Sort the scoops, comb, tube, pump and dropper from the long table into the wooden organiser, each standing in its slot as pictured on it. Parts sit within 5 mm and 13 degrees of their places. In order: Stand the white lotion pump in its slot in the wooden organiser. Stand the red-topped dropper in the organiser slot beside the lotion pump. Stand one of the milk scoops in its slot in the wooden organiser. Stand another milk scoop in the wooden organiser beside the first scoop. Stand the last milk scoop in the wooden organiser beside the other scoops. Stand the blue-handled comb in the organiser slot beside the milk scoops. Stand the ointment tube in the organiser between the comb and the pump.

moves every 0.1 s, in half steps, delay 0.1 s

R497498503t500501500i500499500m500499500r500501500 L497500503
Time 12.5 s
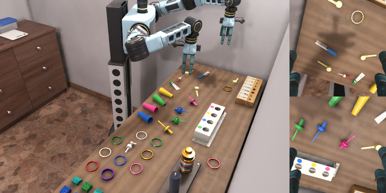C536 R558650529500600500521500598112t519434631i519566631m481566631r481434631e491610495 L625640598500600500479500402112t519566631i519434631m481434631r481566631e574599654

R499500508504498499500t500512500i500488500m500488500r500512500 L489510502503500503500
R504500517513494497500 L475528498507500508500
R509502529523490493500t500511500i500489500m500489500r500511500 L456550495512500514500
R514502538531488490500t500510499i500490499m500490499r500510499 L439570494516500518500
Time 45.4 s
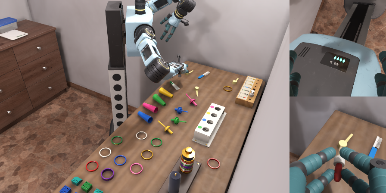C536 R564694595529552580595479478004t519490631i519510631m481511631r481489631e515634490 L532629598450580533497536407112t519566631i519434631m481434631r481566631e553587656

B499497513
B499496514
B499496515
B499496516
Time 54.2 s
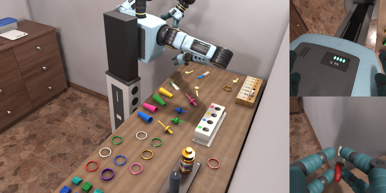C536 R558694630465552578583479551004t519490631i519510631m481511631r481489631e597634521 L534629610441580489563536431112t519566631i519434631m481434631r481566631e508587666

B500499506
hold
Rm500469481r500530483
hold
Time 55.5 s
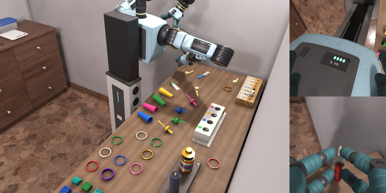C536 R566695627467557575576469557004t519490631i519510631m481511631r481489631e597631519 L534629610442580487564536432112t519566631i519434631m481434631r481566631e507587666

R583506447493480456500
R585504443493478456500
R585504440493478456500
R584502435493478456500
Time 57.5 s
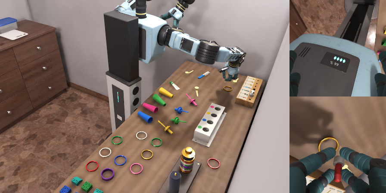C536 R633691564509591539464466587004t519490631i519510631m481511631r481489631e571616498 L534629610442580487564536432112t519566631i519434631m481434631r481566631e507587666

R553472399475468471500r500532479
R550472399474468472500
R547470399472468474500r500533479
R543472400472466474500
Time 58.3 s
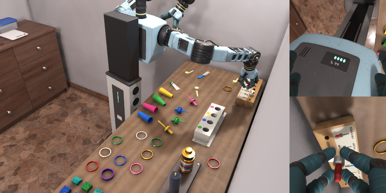C536 R649683533525595520431503572004t519490631i519510631m481511631r481489631e565614495 L534629610442580487564536432112t519566631i519434631m481434631r481566631e507588666

R508524469491490492500
R502528487
R500520497
R497512500
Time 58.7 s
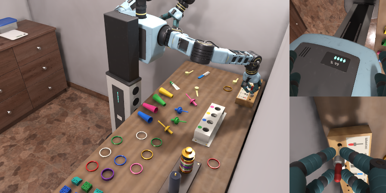C536 R651687526529594516425512566004t519490631i519510631m481511631r481489631e564614495 L534629610442580487564536432112t519566631i519434631m481434631r481566631e507588666

hold
hold
hold
R505504506501508502500
R512508511503516503500r500533478
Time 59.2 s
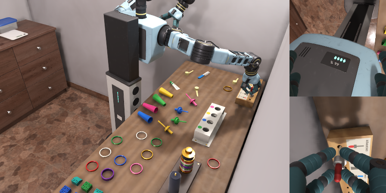C536 R651688526529594516425512566004t519490631i519510631m481511631r481489631e565615495 L534629610442580487564536432112t519566631i519434631m481434631r481566631e507588666

R517510514504520505500m500466477
R516510513504520505500
R512508511503516503500r500534478
R507508508
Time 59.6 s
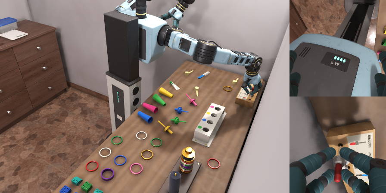C536 R654690528528595515432509572004t519490631i519510631m481511631r481489631e568615497 L534629610442580487564536432112t519566631i519434631m481434631r481566631e507588666

R501508504503506500500
R498510501
R497512500
R496514498500500500500
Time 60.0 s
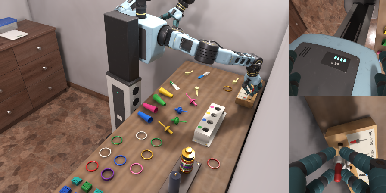C536 R655691529528595515435507576004t519490631i519510631m481511631r481489631e570616497 L534629610442580487564536432112t519566631i519434631m481434631r481566631e507588666

hold
hold
hold
hold
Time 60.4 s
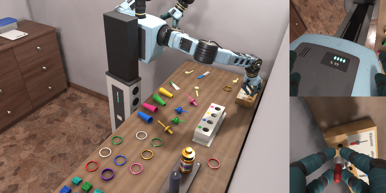C536 R654692528529594515435508576004t519490631i519510631m481510631r481489631e570616497 L533629610442580487564536432112t519566631i519434631m481434631r481566631e507588666

R500510503
hold
R498504501r500535477
R497494500498500501500
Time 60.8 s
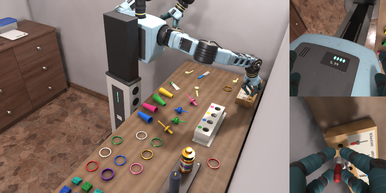C536 R654692528529594515435508576004t519490631i519510631m481510631r481489631e570616497 L533629610442580487564536432112t519566631i519434631m481434631r481566631e507588666

R497486500
R497480500
R496476501
R494476500
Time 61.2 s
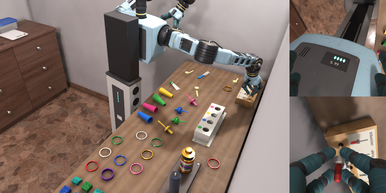C536 R655691528529595515435508576004t519490631i519510631m481511631r481489631e569615497 L534629610442580487564536432112t519566631i519434631m481434631r481566631e507588666

Rm500466477
R497490500
hold
hold
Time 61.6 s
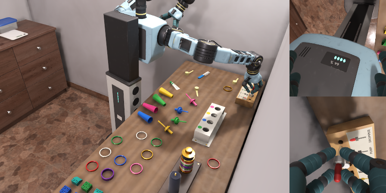C536 R654688528529595515435508576004t519490631i519510631m481511631r481489631e569615497 L533629610442580487564536432112t519566631i519434631m481434631r481566631e506588666

R497498500
hold
R497500500500500497500
R493508498505498490500e482508492
R489516496508496482500
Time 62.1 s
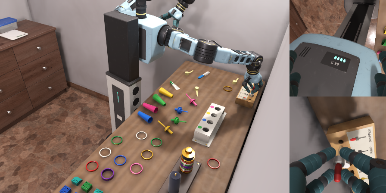C536 R654688528529595515435508576004t519490631i519510631m481511631r481489631e568615497 L534629610442580487564536432112t519566631i519434631m481434631r481566631e507588666

R488522495508496482500
R490522498m500466478
R494522500
R497520500
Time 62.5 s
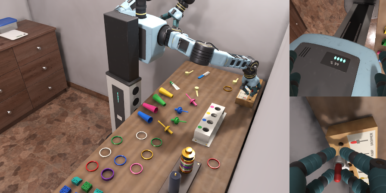C536 R653691528537591519435510575004t519490631i519510631m481511631r481489631e564616495 L533629610442580487564536432112t519566631i519434631m481434631r481566631e507587666

R497514500502500499500
R497506500
hold
hold
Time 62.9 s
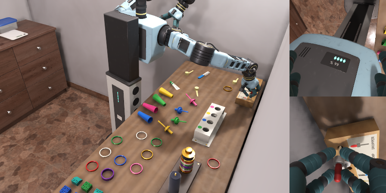C536 R653694528537591520435510575004t519490631i519510631m481511631r481489631e565616495 L534629610442580487564536432112t519566631i519434631m481434631r481566631e507588666

hold
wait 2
R497506500
R498516501
R498526501
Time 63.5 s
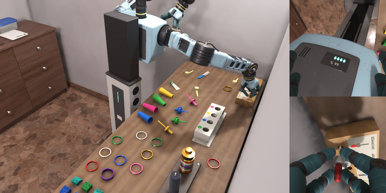C536 R653694528537591520435510575004t519490631i519510631m481511631r481489631e565616495 L534629610442580487564536432112t519566631i519434631m481434631r481566631e507588666

R498532501m500465477
R497530500497500500500
R497522500t500494500i500506500m500471480r500530479
Rt500491500i500509500m500475481r500526481
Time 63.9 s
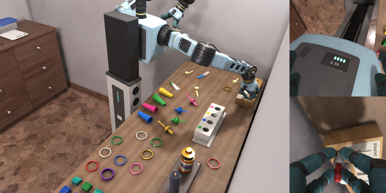C536 R654699528537591520435510575004t519490631i519510631m481511631r481489631e567617496 L534629610442580487564536432112t519566631i519434631m481434631r481566631e507588666

Rm500476482r500524482
Rm500477483r500522484
Rm500478485r500520486
Rm500479487r500519488
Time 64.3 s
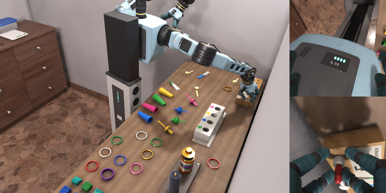C536 R654701528537591519435511575021t519481631i519518631m481512629r481490628e567617496 L534629610442580487564536432112t519566631i519434631m481434631r481566631e507587666

Rm500480488r500518489
Rm500481489r500517490
Rm500483491r500516492
Rm500484492r500514493
Rm500485493r500513494
Rm500486494r500512495
Rm500487494r500510496
Rm500489495r500509497
Rm500490496r500508498
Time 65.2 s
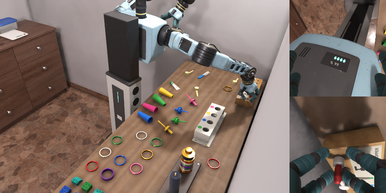C536 R654701528537591519435511575022t519481631i519519631m481512628r481488628e567617496 L534629610442580487564536432112t519566631i519434631m481434631r481566631e507588666

Rm500491497r500507498
Rm500493498r500506499
Rm500494498r500505499
Rm500495499r500503500
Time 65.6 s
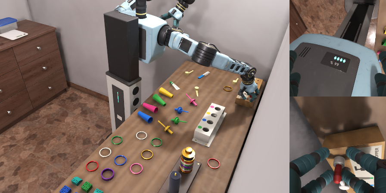C536 R654701528537591519435511575022t519481631i519519631m481512629r481488629e567617496 L534629610442580487564536432112t519566631i519434631m481434631r481566631e507588666

Rm500497499r500502499
Rm500498500r500501500
Rm500499500r500501500
Rm500501500r500499500
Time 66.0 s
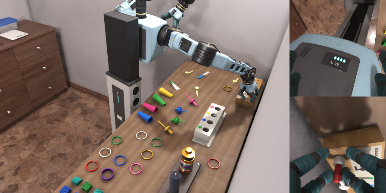C536 R654701528537591519435511575022t519481631i519519631m481512629r481486630e567617496 L534629610442580487564536432112t519566631i519434631m481434631r481566631e507588666

Rt500498500i500502500m500504500r500497500
Rm500505501r500495500
Rm500507501r500494501
Rr500495501
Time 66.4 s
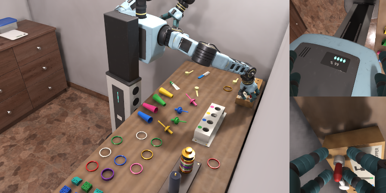C536 R654701528537591519435511575025t519479631i519521631m481516630r481483630e567617496 L534629610442580487564536432112t519566631i519434631m481434631r481566631e507588666

Rm500504501
hold
hold
R494490500m500501500r500499500
R490480498
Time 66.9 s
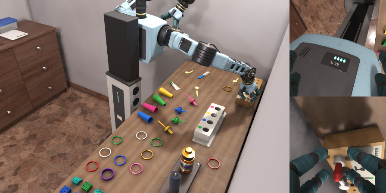C536 R654701528537591519435511575026t519479631i519521631m481520631r481480631e567617496 L534629610442580487564536432112t519566631i519434631m481434631r481566631e507588666

R485466495
R481456493
R483452502493490492500
R486456515485480486500
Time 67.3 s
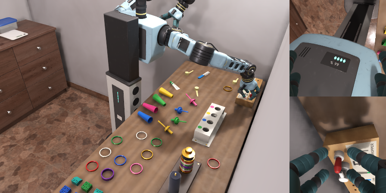C536 R652695527537591519435511575026t519479631i519521631m481521631r481479631e564616495 L534629610442580487564536432112t519566631i519434631m481434631r481566631e507588666

R492466525479470479500
R496476532475466477500t500494500i500506500m500506500r500494500
R499482535475464477500t500493500i500507500m500507500r500493500e493496498
R499486538474464475500i500506500r500494500e497496500
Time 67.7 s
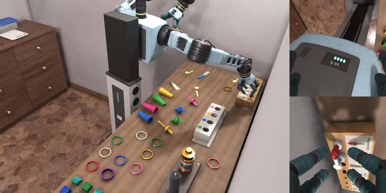C536 R651690531544588515426527561031t519476631i519523631m481523631r481477631e561613494 L534629610442580487564536432112t519566631i519434631m481434631r481566631e507588666

R500488537475464474500
R499490538475464474500
R499492538475464474500
R497492537474464475500
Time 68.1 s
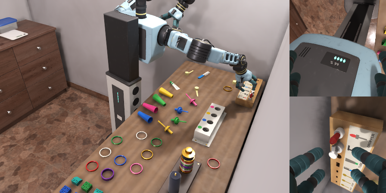C536 R651688537554583512421546540039t519472631i519528631m481528631r481472631e561612495 L534629610442580487564536432112t519566631i519434631m481434631r481566631e507588666

R499494535474464475500
R499496535474464475500
R499496535475464474500e504514499
R500496537475464474500e503518497
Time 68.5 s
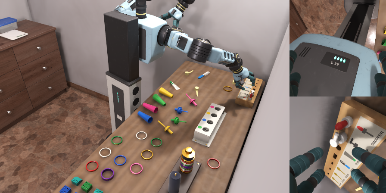C536 R652688542563577512422561516040t519472631i519528631m481528631r481472631e561612495 L534629610442580487564536432112t519566631i519434631m481434631r481566631e507588666

R500498537475464474500
R499498535474464475500
R499500535474466475500
R499500535474466475500
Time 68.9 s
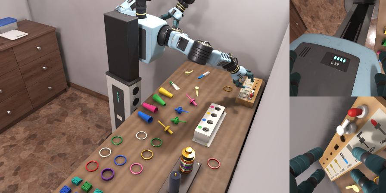C536 R652687548571569515431572491040t519472631i519528631m481528631r481472631e562615495 L534629610442580487564536432112t519566631i519434631m481434631r481566631e507588666

R499500535475464474500
R499502535475464474500
R500502534474464475500e507522499
R500502534474464475500
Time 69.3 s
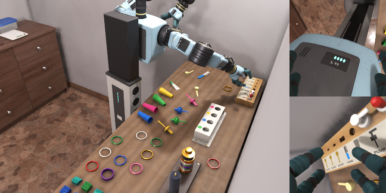C536 R653688554576561520446578468040t519472631i519528631m481528631r481472631e564617495 L534629610442580487564536432112t519566631i519434631m481434631r481566631e507588666

R500504534475464477500
R499504535476464476500
R500506534474464475500
R500504534475464474500
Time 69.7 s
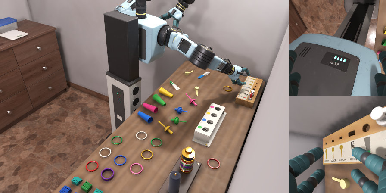C536 R653688560579554528466578447040t519472631i519528631m481528631r481472631e565620495 L534629610442580487564536432112t519566631i519434631m481434631r481566631e507588666

R500506534474464475500
R499508533474464475500
R500508534474464475500
R500508534475464474500
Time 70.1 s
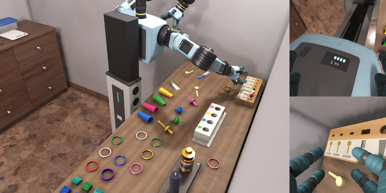C536 R654690566580547537489572431040t519472631i519528631m481528631r481472631e568622496 L534629610442580487564536432112t519566631i519434631m481434631r481566631e507588666

R500508534475464474500
R500508534474464475500e514522507 Le503500497
R500510534474464475500
R500510534474466475500
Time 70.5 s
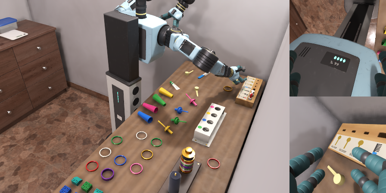C536 R654691571578542545511562423040t519472631i519528631m481528631r481472631e570625497 L534629610442580487564536432112t519566631i519434631m481434631r481566631e507588666

R500512534474466475500
R500512534474464475500
R500514534474464475500
R503514534474464475500
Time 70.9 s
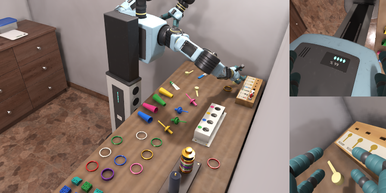C536 R654693578574539556538545419040t519472631i519528631m481528631r481472631e573628498 L534629610442580487564536432112t519566631i519434631m481434631r481566631e507587666

R502514533474464475500e531504518
R502514533474464475500e538496523
R500516534474464475500e543488526
R502516536475464477500e547486531
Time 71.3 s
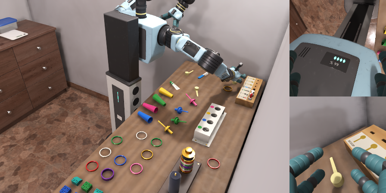C536 R655696583567538564559526424040t519472631i519528631m481528631r481472631e578629501 L534629610442580487564536432112t519566631i519434631m481434631r481566631e507587666

R500518534475466477500e546488532
R500518531478468477500
R499516527482474482500
R499512520485480486500
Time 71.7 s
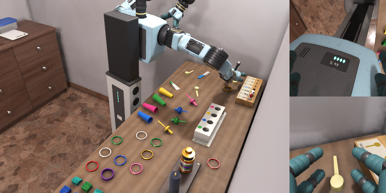C536 R655700589559539571575507434040t519472631i519528631m481528631r481472631e585627506 L534629610442580487564536432112t519566631i519434631m481434631r481566631e507587666

R498506513491488492500
hold
hold
hold
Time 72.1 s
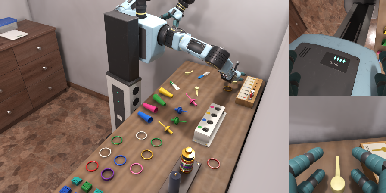C536 R655701591555540573580501439040t519472631i519528631m481528631r481472631e587628508 L534629610442580487564536432112t519566631i519434631m481434631r481566631e507587666

hold
hold
hold
R498496501
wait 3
R496514501500498497500
R496532501
R496546501
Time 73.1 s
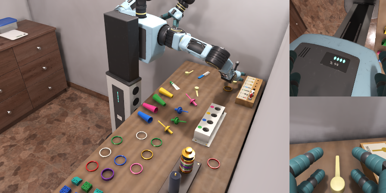C536 R656702591555539573580500440040t519472631i519528631m481528631r481472631e588628508 L533629610442580487564536432112t519566631i519434631m481434631r481566631e507587666

R496548501
R496538501
R497526500
R497514500
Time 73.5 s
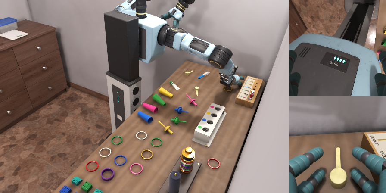C536 R655709591555539574580500440040t519472631i519528631m481528631r481472631e592629513 L534629610442580487564536432112t519566631i519434631m481434631r481566631e507587666

hold
hold
Rt500505500i500495500m500494500r500505500
Rm500490500
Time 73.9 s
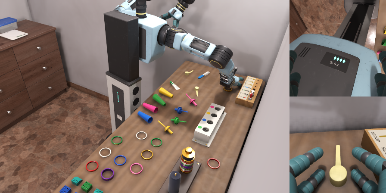C536 R655711591555539574580500440040t519472631i519528631m481528631r481472631e593630514 L534629610442580487564536432112t519566631i519434631m481434631r481566631e507587666

Rt500505500i500495500m500495500r500505500
Rt500505500i500495500m500495500r500505500
Rt500505500i500495500m500497500r500505500
Rt500502500i500498500m500499500r500502500
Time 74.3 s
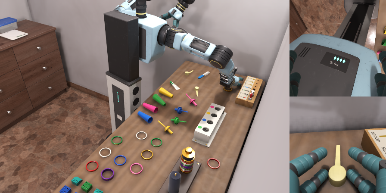C536 R655711591555539574580500440027t519479631i519522631m481521631r481478631e593630514 L534629610442580487564536432112t519566631i519434631m481434631r481566631e507587666

Rt500503499i500495499m500495499r500505499
Rt500505498i500491497m500490497r500510497
R497496500
R497492500t500505499i500492498m500489497r500511497
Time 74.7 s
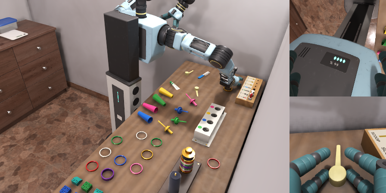C536 R655711591555539574580500440016t519483630i519515630m481519631r481480631e593630514 L534629610442580487564536432112t519566631i519434631m481434631r481566631e507587666

R497486500
R497478500
R497470500t500496502i500507503m500499500r500503500
R497458500
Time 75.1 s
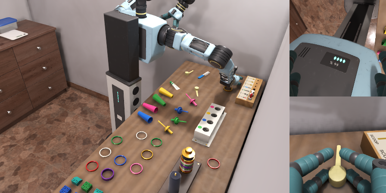C536 R655709591555539574580500440007t519487629i519510629m481519631r481480631e592629513 L534629610442580487564536432112t519566631i519434631m481434631r481566631e507587666

R497452500i500507502m500498500r500504500
R497452500r500505499
R497460503t500499500r500505499
R498474501i500501500m500496499r500505499
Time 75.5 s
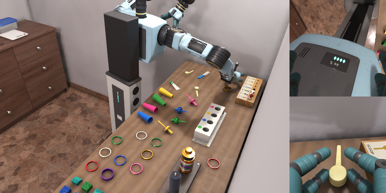C536 R655703591555539574580500440018t519483631i519517631m481520632r481480632e588628509 L534629610442580487564536432112t519566631i519434631m481434631r481566631e507587666

Rm500495499r500506499
R497494500m500494499
Rr500506498
Rm500493498
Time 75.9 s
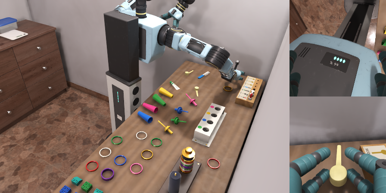C536 R655700591555539574580500440019t519482631i519518631m481520632r481480632e587627508 L534629610442580487564536432112t519566631i519434631m481434631r481566631e507587666

Rr500507498
Rm500492498r500507498
Rm500492498
R498494501m500492497r500507497
R498474501r500508497
